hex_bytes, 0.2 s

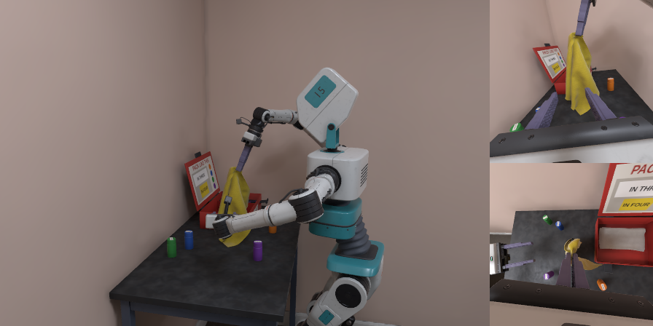R -23 327 1562, -38 92 -9, 28 20 94, 4. L -80 476 1357, -4 18 98, 100 4 4, 69. Base. Camera 669, 0 19 98, 100 0 0

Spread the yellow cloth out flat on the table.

95C7796158C69019FCFFF82882B7E08268EA78F75C800800800
